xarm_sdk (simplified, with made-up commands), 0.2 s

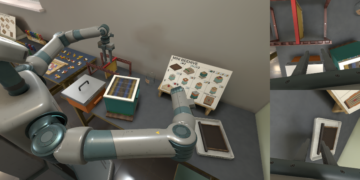R 763 -441 153, 33 -38 -86, 55 -67 50, 39. L 631 326 281, -1 0 -100, 44 -90 0, 42. Base. Camera 157 -557 902, 47 53 -71, 75 -66 1
right.set_servo_cartesian([763.2, -440.6, 152.8, 149.8, -0.8, 40.2])
right.set_gripper_position(256)
left.set_servo_cartesian([631.3, 326.1, 281.4, 180.0, 0.5, 26.4])
left.set_gripper_position(276)
base.move(0.0, 0.0, 0.0)

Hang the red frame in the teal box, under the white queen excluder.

right.set_servo_cartesian([739.5, -372.2, 180.0, 155.5, -0.5, 39.6])
left.set_servo_cartesian([668.2, 387.0, 275.4, 180.0, -0.2, 23.4])
base.move(0.1, 0.0, 0.0)
